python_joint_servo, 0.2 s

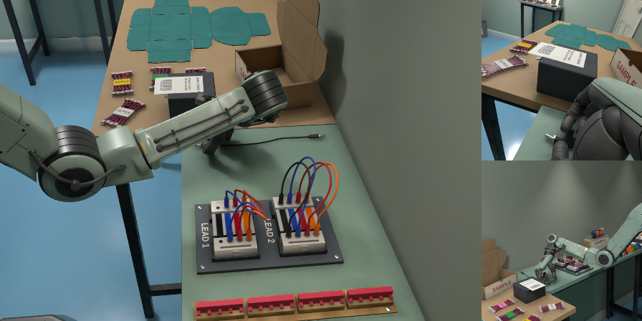R joints -17 29 76 45 -107 -49, 518 294 7, -41 2 -91, 4 100 0, 6, tips 22 38 128, 24 75 130, 8 52 89, -13 48 79. Torso joints 557. Base. Camera 516 -525 633, 8 77 -64, 100 -9 1
arm.servo_j([-0.296, 0.505, 1.333, 0.791, -1.871, -0.857])
arm.gripper.move(0.006)
arm.move_thumb(0.022, 0.038, 0.128)
arm.move_index(0.024, 0.075, 0.130)
arm.move_middle(0.008, 0.052, 0.089)
arm.move_ring(-0.013, 0.048, 0.079)
torso.move(0.557)
base.move(0.000, 0.000, 0.000)

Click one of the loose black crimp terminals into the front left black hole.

arm.servo_j([-0.296, 0.500, 1.322, 0.788, -1.860, -0.867])
arm.move_thumb(0.022, 0.039, 0.128)
